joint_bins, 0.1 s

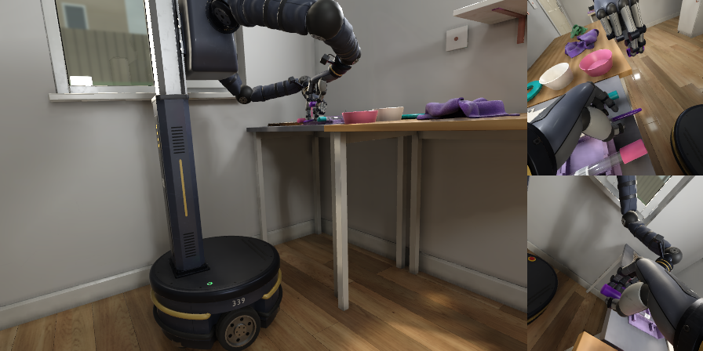R joints 47 60 -62 105 122 -63 -77, 408 -158 869, -6 32 -95, -19 93 33, 15, tips 15 29 124, 24 59 126, 6 59 125, -10 43 55, -22 42 51. L joints 44 16 -51 78 82 -74 -34, 483 -31 809, -32 -15 -94, -18 98 -9, 11, tips 15 -28 124, 15 -66 125, 7 -43 74, -10 -40 66, -21 -39 59. Torso joints 672. Base. Camera -304 -1181 807, 41 89 -17, 90 -43 -6

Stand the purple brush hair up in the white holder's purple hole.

128 128 128 128 128 128 128 0 128 128 128 128 128 128 128 128 128 128 128 128 128 128 128 128 128 128 127 128 128 128 18 128 124 128 129 132 128 128 128 128 128 128 128 128 128 128 128 128 128 128
